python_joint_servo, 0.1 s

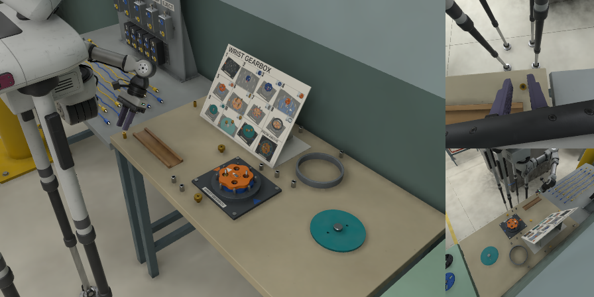R joints -87 100 97 140 58 97 122, 408 80 60, -59 -7 -81, -12 99 1, 26. Torso joints 625. Base. Camera -139 -1209 998, 49 62 -62, 78 -63 -2
arm.servo_j([-1.512, 1.753, 1.692, 2.440, 1.010, 1.695, 2.130])
arm.gripper.move(0.026)
torso.move(0.625)
base.move(0.000, 0.000, 0.000)

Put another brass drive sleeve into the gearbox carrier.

arm.servo_j([-1.500, 1.728, 1.742, 2.427, 1.061, 1.683, 2.136])
